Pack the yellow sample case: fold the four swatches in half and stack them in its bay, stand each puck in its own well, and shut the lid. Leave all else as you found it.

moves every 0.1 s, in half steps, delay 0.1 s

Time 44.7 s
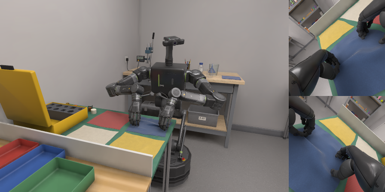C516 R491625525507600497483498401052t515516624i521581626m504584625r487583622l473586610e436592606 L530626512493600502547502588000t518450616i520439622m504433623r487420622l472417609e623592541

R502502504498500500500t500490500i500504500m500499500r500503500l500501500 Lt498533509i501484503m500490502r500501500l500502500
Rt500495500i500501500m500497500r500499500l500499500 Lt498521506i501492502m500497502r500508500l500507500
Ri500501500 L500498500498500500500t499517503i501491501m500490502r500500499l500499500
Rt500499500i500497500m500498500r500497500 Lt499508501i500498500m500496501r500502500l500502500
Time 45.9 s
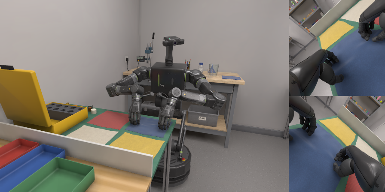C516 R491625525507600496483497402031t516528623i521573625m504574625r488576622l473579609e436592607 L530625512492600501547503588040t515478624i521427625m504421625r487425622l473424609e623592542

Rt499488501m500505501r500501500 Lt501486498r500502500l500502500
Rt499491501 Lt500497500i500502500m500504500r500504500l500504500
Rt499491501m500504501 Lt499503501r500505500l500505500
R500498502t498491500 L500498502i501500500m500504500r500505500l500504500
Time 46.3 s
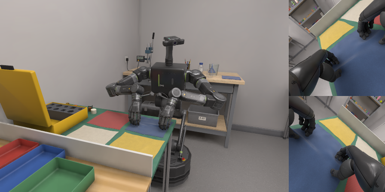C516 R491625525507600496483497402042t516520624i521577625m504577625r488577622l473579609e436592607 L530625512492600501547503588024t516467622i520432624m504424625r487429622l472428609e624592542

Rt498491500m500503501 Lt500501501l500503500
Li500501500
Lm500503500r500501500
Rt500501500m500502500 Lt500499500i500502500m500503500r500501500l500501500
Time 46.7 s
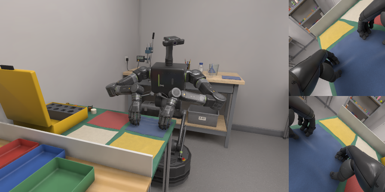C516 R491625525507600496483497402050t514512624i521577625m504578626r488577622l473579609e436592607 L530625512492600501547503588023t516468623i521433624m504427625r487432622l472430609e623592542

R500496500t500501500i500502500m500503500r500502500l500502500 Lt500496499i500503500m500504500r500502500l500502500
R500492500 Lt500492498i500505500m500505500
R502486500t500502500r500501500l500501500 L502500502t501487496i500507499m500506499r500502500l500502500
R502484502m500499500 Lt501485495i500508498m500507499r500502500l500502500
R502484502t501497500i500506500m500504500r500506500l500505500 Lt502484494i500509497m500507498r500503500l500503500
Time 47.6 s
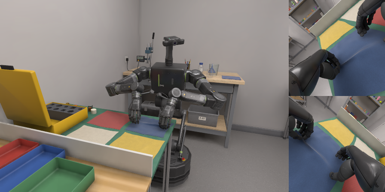C516 R491621525507600496483497402059t515510624i521584625m504584626r488585622l472587610e436590606 L530626512492600501547503588000t516454619i521440623m504438623r487438622l472436609e624592542

R500484500 Li500513496r500502500l500502500
R500486500 Lt503478488i500517494m501507498r500503500l500502500
hold
R500496502 Lt503475485i499519492m501508497r500503500l501502500
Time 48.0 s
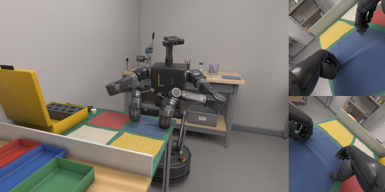C516 R491619525507600496483497402060t515510624i521584625m504584626r488585622l472587610e436589605 L530626512492600501547503588000t517453620i522440624m504439624r487440622l472439609e624592542

L500500502498500500500t503474485i498520492m500509497l501502500
Lt503474484
Lt503473484i497521491m500509496r500502500
Li498522491m500510496l500502500
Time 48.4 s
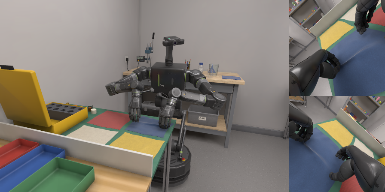C516 R491618525507600496483497402060t515510624i521584625m504584626r488585622l472587610e436589605 L530625512492600500547504588000t517453620i522440625m504439624r487442622l473441609e623592542

Lr500502500
Lt502474484i495522491
Lm501508497r500502500l500501500
Lt503475485l500501500
Lr500502500
Lt503475484m500509497l500502500
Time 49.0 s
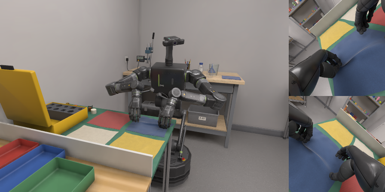C516 R491619525507600496483497402060t515510624i521584625m504584626r488585622l472587610e436589605 L530625512492600500547504588000t517449619i529444625m504442623r487445622l473443609e623592542

Lt503474483i491520491r500502499
hold
Li493521490m501510496r500502499
Li497523490
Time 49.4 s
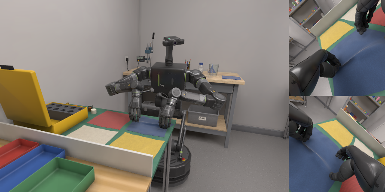C516 R491619525507600496483497402060t515510624i521584625m504584626r488585622l472587610e436589605 L530625512492600500547504588000t513448619i521443625m503442624r487447621l473445609e623592542

Lt507475484
L504496500i499523489
R502498502 L502490502r500501500l500501500
L502486502
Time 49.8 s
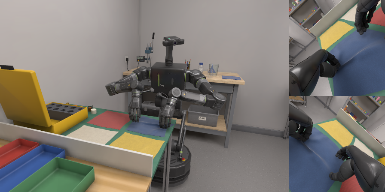C516 R491619525507600496483497402060t515510624i521584625m504584626r488585622l472587610e436589605 L530625512492600500547503588000t514448619i522443626m503442625r487447621l473445609e624592541

L500480502
L502478502i497523489
L502478504
L502480502
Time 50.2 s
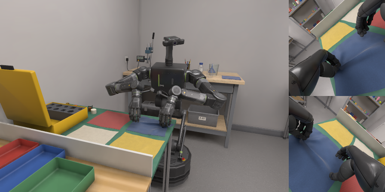C516 R491619525507600496483497402060t515510624i521584625m504584626r488585622l472587610e436589605 L530621512492600500547503588000t514448619i523443626m503442625r487448621l472446609e623591541

L500480502
L500482502
L500486504
hold
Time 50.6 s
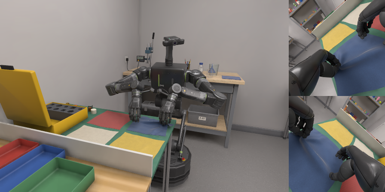C516 R491619525507600496483497402060t515510624i521584625m504584626r488585622l472587610e436589605 L530618512492600500547504588000t514448619i523443626m503442625r487448621l472446609e623589540

hold
hold
R502502502t500498500i500501500m500501500r500501500l500501500
R504506502i500502500m500502500r500502500l500502500
R506510503t500497500i500502500m500502500r500503500
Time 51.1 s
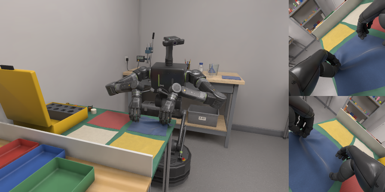C516 R491619525507600496483498402061t515509624i521585625m504585626r488585622l472588610e436590605 L530618512492600500547504588000t514448619i523443626m503442625r487448621l472446609e623589540

R506512503i500502500m500502500l500501500
R506514503502500500500
R504514502i500501500
R502516502
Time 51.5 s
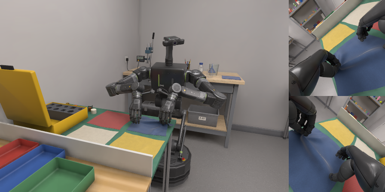C516 R492622525507600497483498401065t515507624i521587625m504587626r488588622l472589609e437591605 L530618512492600500547504588000t514448619i523443626m503442625r487448621l472446609e623589540

R500516502
R500512502
R500508502
R502504502
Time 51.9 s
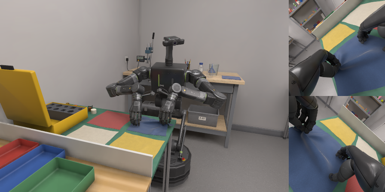C516 R492625525507600497483499401065t515507624i521587625m504587626r488588622l472589609e437593606 L530618512492600500547503588000t514448619i523443626m503442625r487448621l472446609e623589540

Rm500501500
L502498500
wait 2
R500502502500500500500t500501500i500499500m500499500r500499500
Rt500503500i500497500m500497500r500497500l500498500
Rt500508500i500496500m500498500r500494500l500494500
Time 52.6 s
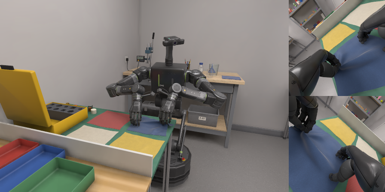C516 R492625525507600497483498402065t515507624i521586625m504587625r488587622l472589609e437593606 L530618512492600500547503588000t514448619i523443626m503442625r487448621l472446609e623589540

R502502504t501516499i500493500m500496500r500494500
Rt501523498i500490500m500494500l500496500
Rt501522497i500490499m500492499r500496500l500497500
Rt501516497i500491499m500490499r500494500l500494500
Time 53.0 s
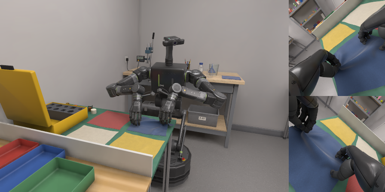C516 R492625525507600497483498402039t516526623i521576625m504584625r488581622l472582609e437593606 L530618512492600500547503588000t514448619i523443626m503442625r487448621l472446609e623589540

R502502504500500500500t500506499m500490499r500493500l500494500
Rt500498501i500499500m500494500r500496500
Rt499489503i500503501r500500499l500501500
R500500504500500500500t499485503i500506501m500499501r500503500l500503500
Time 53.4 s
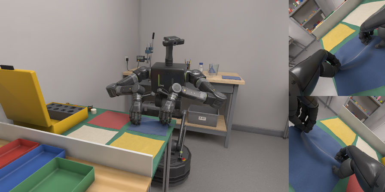C516 R492625525507600496483497402031t516529623i521572625m504578625r488575622l472577609e437593606 L531618512492600500547504588000t514448619i523443626m503441625r487448621l472446609e623589540

Rt499490502i500503501m500497501r500501500l500501500
R502502504t499491501
Rt499495501i500498500m500497500r500497500l500498500
R501502506m500496500r500498500l500498500
Rt499499501i500497500r500498500
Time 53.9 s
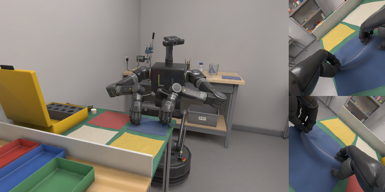C516 R492625525507600496483497402039t516522624i521575626m504577626r488575622l472578609e437593606 L531618512492600500547504588000t514448619i523443626m503441625r487448621l472446609e623589540

R501502506500500500500t500502500m500498500r500495500l500494500
Rt500510498i500494499m500496499r500494500
Rt501518495i500490498m500494498l500494500
Rt501519495i500490498m500493498r500497500
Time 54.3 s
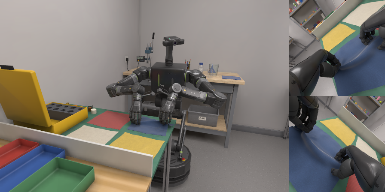C516 R492625526507600496483497402030t515527624i521570625m504575626r488570622l472572609e437593606 L531618512492600500547504588000t514448619i523443626m503441625r487448621l472446609e623589540

Rt501513496i500492498m500493498r500497500l501497500
Rt501507498i500495499m500494499r500497500l501497500
Ri500496499m500495499r500496500l500496500
Rt500501500m500496500
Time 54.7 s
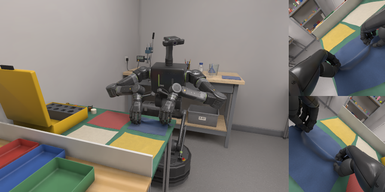C516 R492626526507600496483497402007t517543619i521561623m504568624r488566622l473568609e437593607 L530618512492600500547503588000t514448619i523443626m503441625r487448621l472446609e623589540

Rt500500501i500498500r500497500l500497500
Rt499497502i500500501m500499501
Rt499495503i500501501r500498500l500498500
Rt499494502r500498500l500498500
Rr500498500l500498500
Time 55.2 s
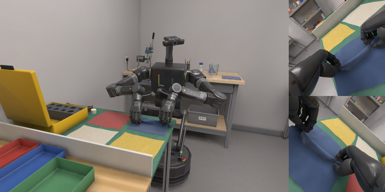C516 R492626526507600496483497402010t516539622i521561624m504567624r488562622l472564609e437593607 L530618512492600500547504588000t514448619i523443626m503441625r487448621l472446609e623589540

Rt500496501r500498500
Ri500501501
R502500504t500497501r499500500
R501498506t500495502i500502501m500501501r500504500l500503500
R501496506t500496501i500501500m500499501r500503500
